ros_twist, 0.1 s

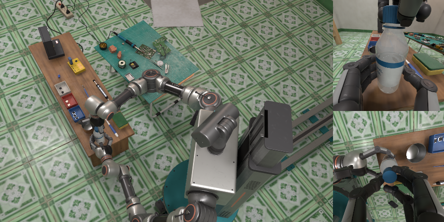R 622 -181 456, 1 0 -100, 61 -79 1, 22, tips 0 -17 144, 23 16 146, 0 23 146, -23 -7 140. L 631 -177 352, 52 -84 -18, -85 -52 0, 48, tips 0 36 144, 23 -28 147, 0 -30 146, -23 -29 147. Base. Camera 247 589 1983, 2 -53 -85, -98 -16 8

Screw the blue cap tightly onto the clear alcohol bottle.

right_twist: {linear: {x: 0.002, y: 0.008, z: -0.001}, angular: {x: -0.03, y: 0.03, z: -0.46}}
right_gripper: {position: 0.007}
right_thumb: {thumb_x: 0.000, thumb_y: 0.000, thumb_z: 0.000}
right_index: {index_x: 0.000, index_y: 0.000, index_z: 0.000}
right_middle: {middle_x: 0.000, middle_y: 0.000, middle_z: 0.000}
right_ring: {ring_x: 0.000, ring_y: 0.000, ring_z: 0.000}
left_twist: {linear: {x: 0.000, y: 0.000, z: 0.000}, angular: {x: 0.00, y: 0.00, z: 0.00}}
left_gripper: {position: 0.033}
left_thumb: {thumb_x: 0.000, thumb_y: 0.000, thumb_z: 0.000}
left_index: {index_x: 0.000, index_y: 0.000, index_z: 0.000}
left_middle: {middle_x: 0.000, middle_y: 0.000, middle_z: 0.000}
left_ring: {ring_x: 0.000, ring_y: 0.000, ring_z: 0.000}
cmd_vel: {linear: {x: 0.000, y: 0.000}, angular: {z: 0.00}}
